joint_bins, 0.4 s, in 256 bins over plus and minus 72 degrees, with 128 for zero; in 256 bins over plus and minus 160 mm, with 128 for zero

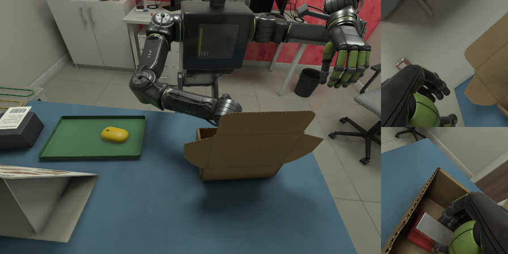R joints 74 15 -73 74 93 -65 -35, 513 58 830, 0 3 -100, 5 100 3, 30, tips 15 21 124, 21 66 126, 4 66 126, -13 65 122, -27 62 109. L joints 95 64 -59 122 67 -73 45, 492 216 1100, 41 -11 -91, -88 23 -42, 33, tips 15 -23 124, 21 -71 126, 4 -71 126, -13 -72 122, -27 -74 109. Torso joints 311. Base. Camera 883 -204 1367, -68 10 -73, 10 99 4

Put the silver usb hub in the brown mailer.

128 128 128 128 128 128 128 130 128 118 128 128 141 128 128 140 128 128 140 128 127 141 128 128 128 128 128 128 128 128 88 128 128 128 128 128 128 128 128 128 128 128 128 128 128 128 128 128 128 128
